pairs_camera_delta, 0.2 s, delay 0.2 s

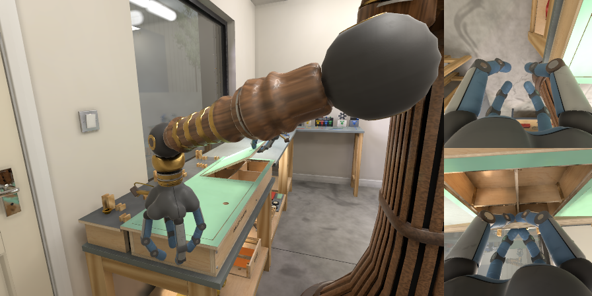R 201 1 1410, -53 77 37, -81 -33 -49, 20, tips 0 -23 179, 16 -10 177, -3 16 175, -16 5 176. L -117 257 615, 3 98 22, -41 -19 89, 47, tips 0 33 179, 34 0 179, 0 -33 179, -34 0 179. Base. Camera 452, -3 -98 -22

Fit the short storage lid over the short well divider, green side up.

R: position x=+15 y=+64 z=+9 rotation rx=+1.2 ry=-0.6 rz=+1.9 grip=-9 thumb thumb_x=+0 thumb_y=+1 thumb_z=-2 index index_x=+2 index_y=+4 index_z=-1 middle middle_x=+2 middle_y=+3 middle_z=+1 ring ring_x=-3 ring_y=-2 ring_z=+0 | L: position x=-1 y=+1 z=+0 rotation rx=-0.1 ry=+0.0 rz=-0.1 index index_x=+0 index_y=+0 index_z=+0 middle middle_x=+0 middle_y=+0 middle_z=+0 ring ring_x=+1 ring_y=+0 ring_z=-1 | base forward=+0 left=+0 turn_left=+0.0
